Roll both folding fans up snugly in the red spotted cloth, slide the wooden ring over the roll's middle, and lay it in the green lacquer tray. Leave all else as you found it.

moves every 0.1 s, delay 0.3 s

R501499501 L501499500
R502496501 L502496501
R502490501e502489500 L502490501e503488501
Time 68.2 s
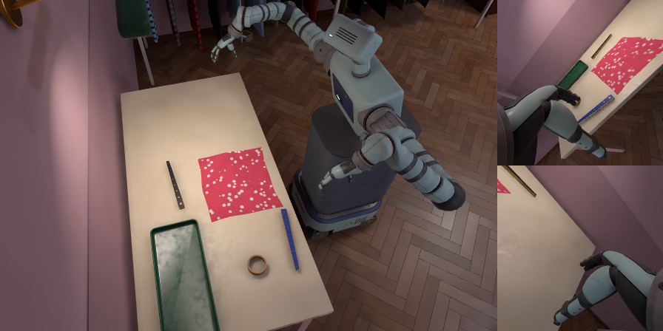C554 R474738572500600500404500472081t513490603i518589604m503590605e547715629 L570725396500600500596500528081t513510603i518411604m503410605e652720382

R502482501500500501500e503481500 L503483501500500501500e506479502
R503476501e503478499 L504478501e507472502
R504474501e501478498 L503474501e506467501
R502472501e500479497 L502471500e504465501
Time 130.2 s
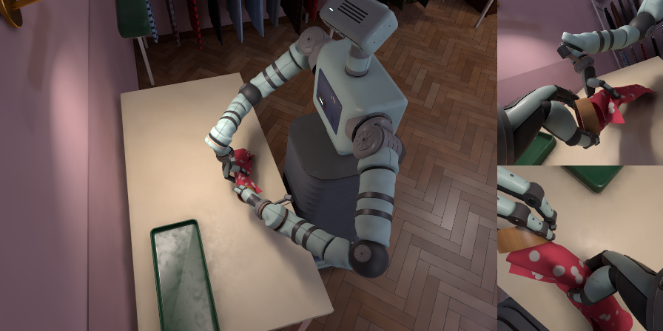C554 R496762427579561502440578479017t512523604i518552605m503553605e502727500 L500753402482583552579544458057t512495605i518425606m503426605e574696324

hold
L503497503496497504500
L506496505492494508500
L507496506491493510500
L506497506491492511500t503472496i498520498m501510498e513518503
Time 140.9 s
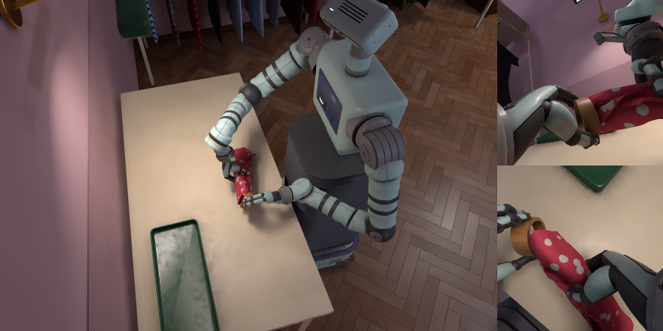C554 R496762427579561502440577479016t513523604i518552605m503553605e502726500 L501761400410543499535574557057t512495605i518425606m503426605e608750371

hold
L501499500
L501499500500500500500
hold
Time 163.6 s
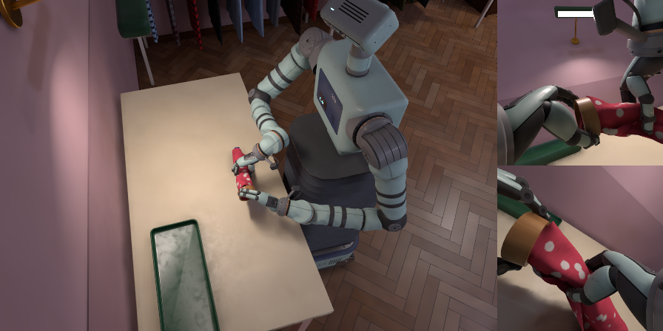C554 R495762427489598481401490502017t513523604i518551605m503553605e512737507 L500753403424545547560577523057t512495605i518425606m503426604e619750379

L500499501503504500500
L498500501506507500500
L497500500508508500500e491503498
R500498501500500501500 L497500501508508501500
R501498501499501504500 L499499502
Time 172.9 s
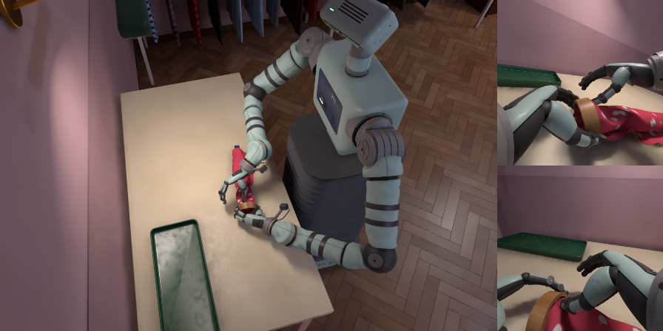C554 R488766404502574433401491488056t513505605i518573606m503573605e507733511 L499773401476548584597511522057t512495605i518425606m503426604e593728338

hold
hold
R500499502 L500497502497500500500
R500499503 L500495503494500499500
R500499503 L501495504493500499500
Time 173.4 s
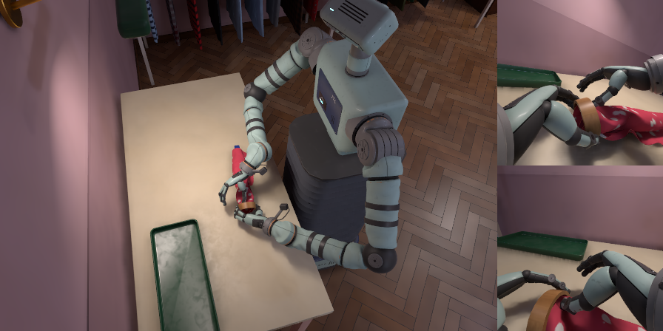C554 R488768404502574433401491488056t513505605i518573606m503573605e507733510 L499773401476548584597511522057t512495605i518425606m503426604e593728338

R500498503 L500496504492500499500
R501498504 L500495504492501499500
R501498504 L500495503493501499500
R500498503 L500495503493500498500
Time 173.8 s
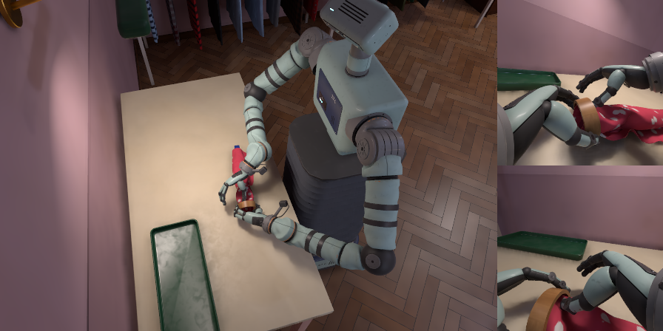C554 R487768404502574433401491488056t513505605i518573606m503573605e507733511 L499772402476556579597512521057t512495605i518425606m503426604e588723334

R500498503 L501495503493500498500
L501497502495500499500
hold
hold
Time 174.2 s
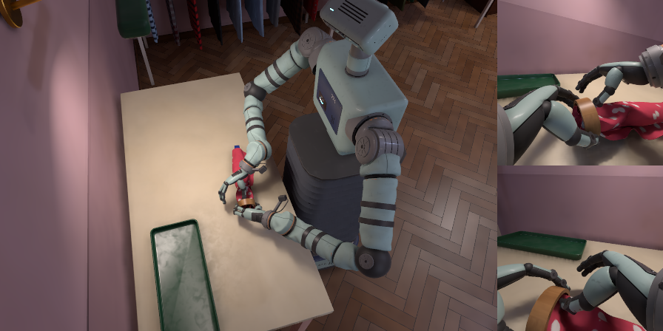C554 R487768405502574433401491488056t513505605i518573606m503573605e507733512 L499771402478564574597512519057t512495605i518425606m503426604e581716331

hold
R500492504
R500486509e494494509 Lt503472496m501509499
R498484517499500500500e493492516
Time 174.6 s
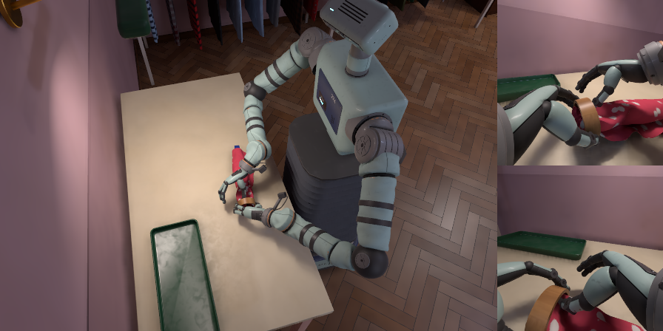C554 R487768406502574433401491488056t513505605i518573606m503573605e507733512 L499771402478566572597512519057t512495605i518425606m503426604e581715330

R498486525e495493525
R497492537497500499500e500493538
R495497547495499499500e504491549
R495500551495499499500e508489553
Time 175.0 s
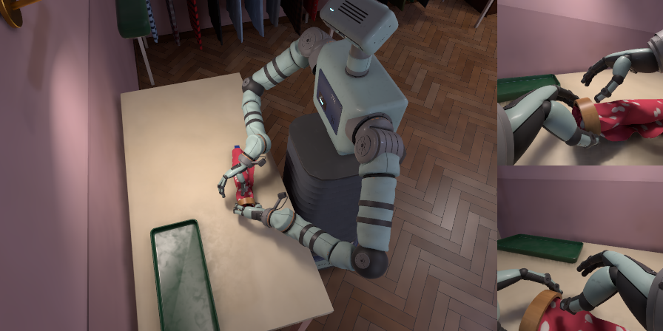C554 R486762414502573432401491488056t513505605i518573606m503573605e505731520 L499771402478566572597512519057t512495605i518425606m504426604e581715330

R495501552496499499500e511486552
R495501551495499499500e514483550
R495501550495499499500e517481548
R495501551495499499500e520481544
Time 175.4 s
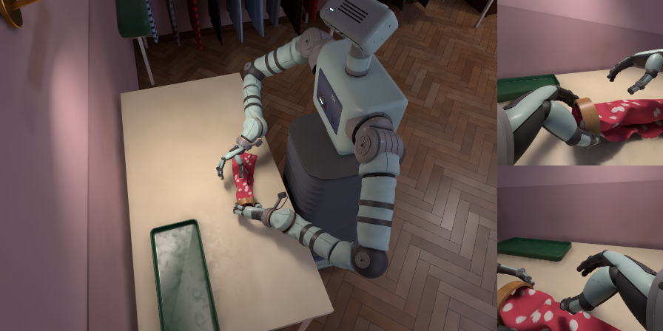C554 R484762434504569428401492487056t513505605i518573606m503573605e508726542 L499771403478566572597512519057t512495605i518425606m504426604e581715330

R495500551495500499500e523480542
R495500551496500499500
R495502550496499499500
R495505547495499500500
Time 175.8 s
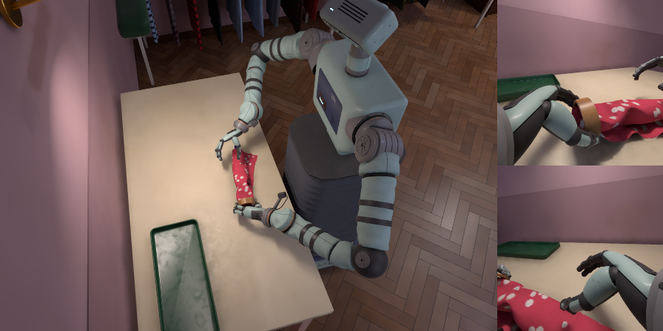C554 R482762456505563423401493487056t513505605i518573606m503573605e517717562 L499771403478566572597512519057t512495605i518425606m504426604e581715330

R496509542495499500500
R497516530495500499500
R498522517496500499500
R500525508497500499500
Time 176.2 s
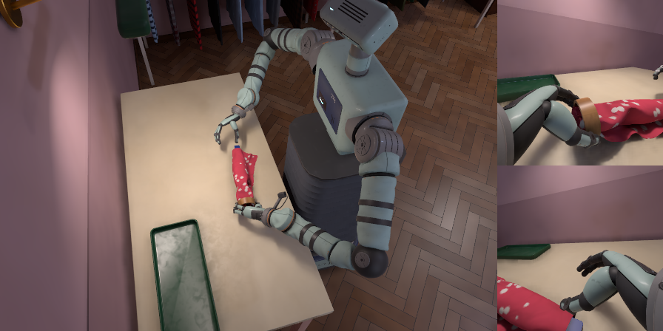C554 R479765476507558419401493486056t513505605i518573606m503573605e531713574 L499771403478566572597512519057t512495605i518425606m504426604e581715330

R500523504497500500500
R501514502
R501504501
hold
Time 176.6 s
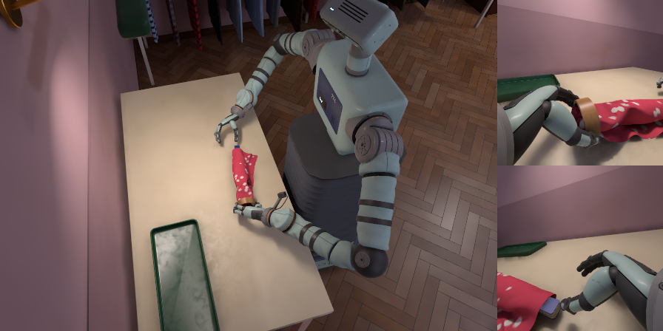C554 R478775481508553416401493486056t513505605i518573606m503573605e540723572 L499771403478566572597512519057t512495605i518425606m504426604e581715330

hold
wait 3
R501499499
hold
hold
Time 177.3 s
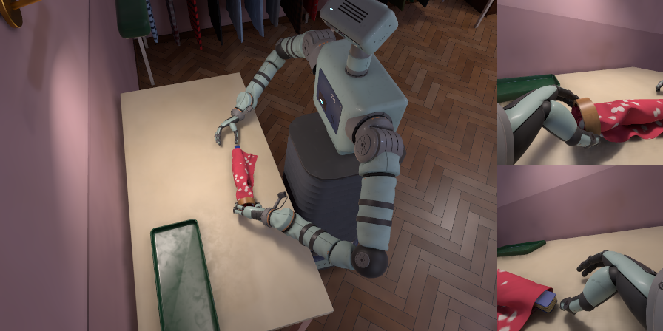C554 R478776482508553416401493486056t513505605i518573606m503573605e541725572 L499771403478566572597512519057t512495605i518425606m504426604e581715330

hold
R503498496
R505499491
R504499489
R503499489
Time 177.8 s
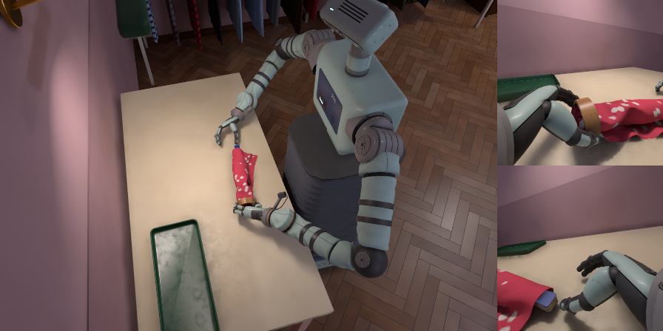C554 R478777481508553416401493486056t513505605i518573606m503573605e541725571 L499771403478566572597512519057t512495605i518425606m504426604e581715330

R503499489
R503498490
R502498490
R502499491
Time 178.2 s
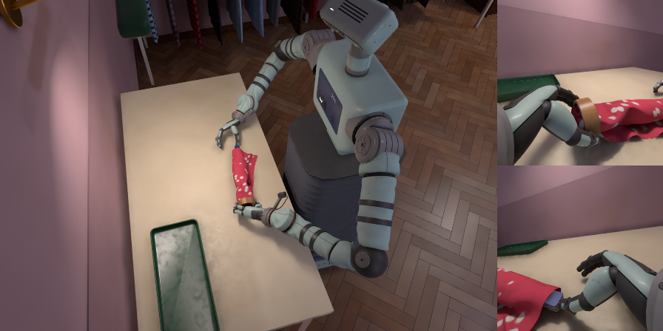C554 R480777476508553416401493486056t513505605i518573606m503573605e539727570 L499771403478566572597512519057t512495605i518425606m504426604e581715330

R502499495
R501498498
hold
hold
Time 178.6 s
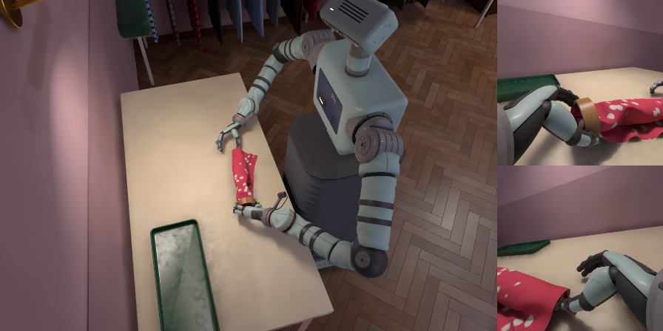C554 R480777472508553416401493486056t513505605i518573606m503573605e538727568 L499771403478566572597512519057t512495605i518425606m504426604e581715330

R501499497
R501499493
R502499492
R502499492
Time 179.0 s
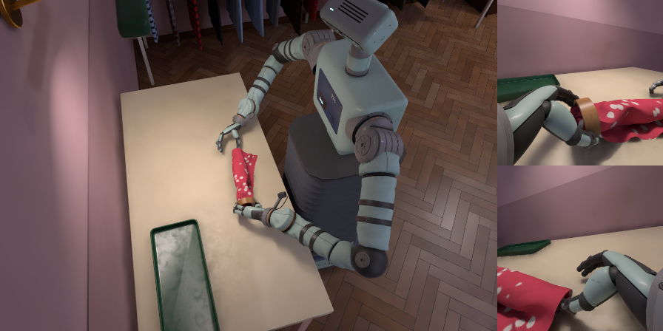C554 R481777471508553416401493486056t513505605i518573606m503573605e537728568 L499771403478566572597512519057t512495605i518425606m504426604e581715330

R502499492
R501499493
R501498496
R501498500
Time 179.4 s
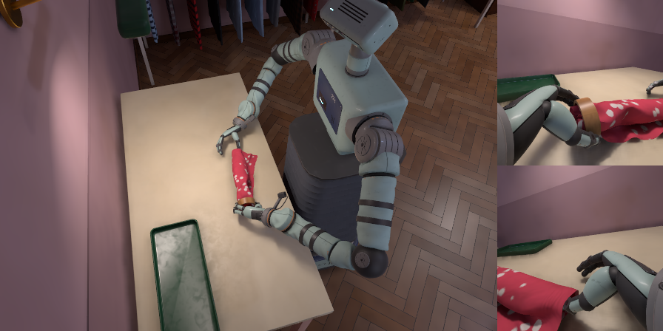C554 R481777468508553416401493486056t513505605i518573606m503573605e536729566 L499771403478566572597512519057t512495605i518425606m504426604e581715330

R500497507
R499495515
R498494518
R499492517501500500500
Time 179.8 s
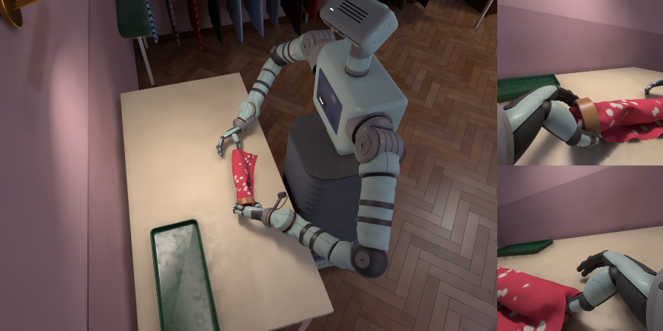C554 R481777468508553416401493486056t513505605i518573606m503573605e536729566 L499771403478566572597512519057t512495605i518425606m504426604e581715330

R501483510506501501500e485472513
R504474502511501502500
R506473491514501502500
R508479481515501502500
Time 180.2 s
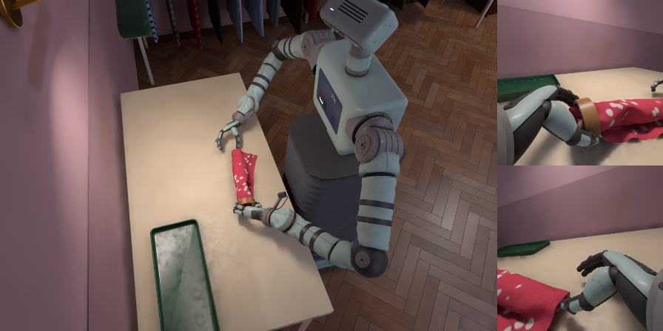C554 R480773474507556418401493486056t513505605i518573606m503573605e534721571 L499771403478566572597512519057t512495605i518425606m504426604e581715330

R510487472516501502500
R512493464517501502500e462504467
R512496460518501502500e464514458
R512497459517501502500e469520451
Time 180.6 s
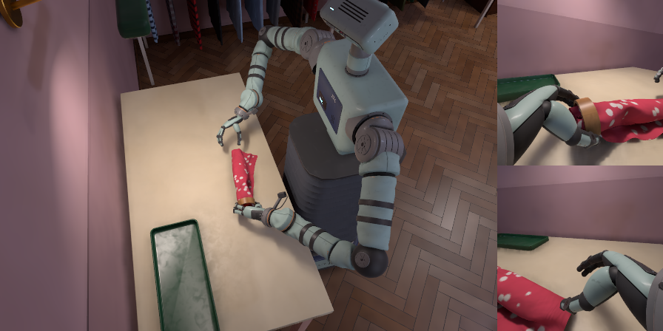C554 R483765467503573432401493487056t513505605i518573606m503573605e519710568 L499771403478566572597512519057t512495605i518425606m504426604e581715331

R512497459517501502500e474522445
R512497459517501502500e479522440
R512497459517501503500e485521436
R512497460517501503500e491519434
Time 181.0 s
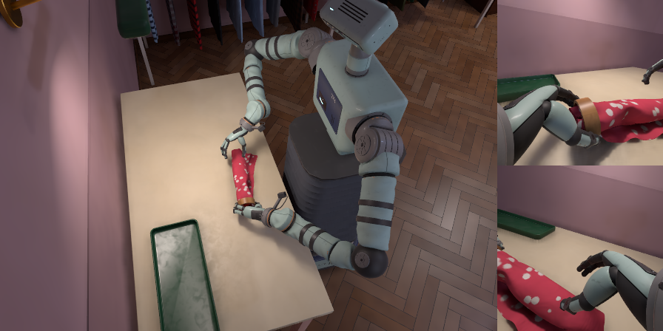C554 R488764450500588453401493487056t513505605i518573606m503573605e505718548 L499771403478566572597512519057t512495605i518425606m504426604e581715330

R512497460517501503500e497516433
R511497462515501502500e503512437 L501498501
R507497477509501501500e504506461
hold
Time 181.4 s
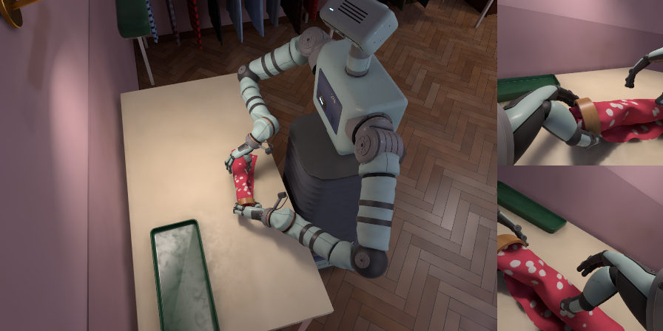C554 R493764432497597477401493486056t513505605i518573606m503573605e501726519 L499771403478566572597512519057t512495605i518425606m504426604e581715330

R501498502500500501500
hold
hold
hold
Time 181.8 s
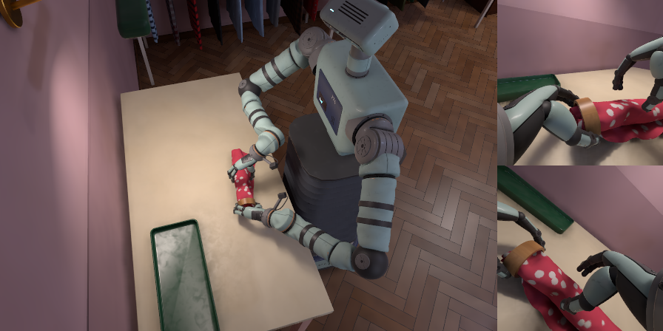C554 R495764426495599485401493486056t513505605i518573606m503573605e502728509 L499771402478566572597512519057t512495605i518425606m504426604e581715330

hold
hold
R500509502t500499500i500501500m500502500
R500520502t500495500i500505500m500505500
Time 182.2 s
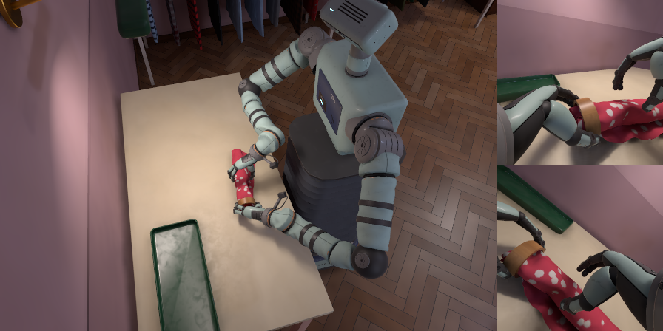C554 R495764426495599485401493486056t513505605i518573606m503573605e502728509 L499771402478566572597512519057t512495605i518425606m504426604e581715330

R501523501
R501520501e502501499
R501518501e501500499
R501515501e501501499
